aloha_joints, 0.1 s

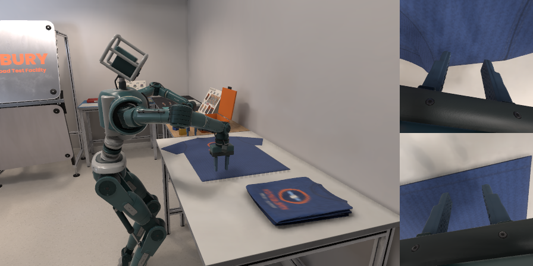R joints 105 55 -123 97 -83 70 128, 469 -316 52, -1 0 -100, -100 0 1, 45. L joints 105 53 -123 96 -83 68 -51, 476 303 52, 0 0 -100, -100 1 0, 45. Torso joints 371. Base. Camera 42 -1416 581, 27 92 -28, 96 -28 -1
[1.836, 0.921, -2.148, 1.682, -1.446, 1.196, -0.885, 0.41, 1.834, 0.961, -2.141, 1.687, -1.443, 1.214, 2.230, 0.41, 0.371, 0.000, 0.000, 0.000]

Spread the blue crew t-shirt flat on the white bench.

[1.804, 0.917, -2.154, 1.678, -1.466, 1.164, -0.878, 0.41, 1.801, 0.955, -2.147, 1.674, -1.460, 1.182, 2.230, 0.41, 0.371, 0.000, 0.000, 0.000]
